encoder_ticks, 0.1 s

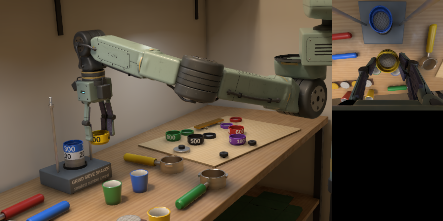R joints -56 105 81 86 76 100 -6, 765 106 165, -1 0 -100, -45 -90 1, 56. Torso joints 607. Base. Camera 278 1260 509, 24 -94 -23, -97 -23 -5
1414,3237,2968,3023,2908,3187,1979,56,607,0,0,2048

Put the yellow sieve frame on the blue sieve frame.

1487,3240,2992,2909,2930,3188,2026,49,607,0,0,2048
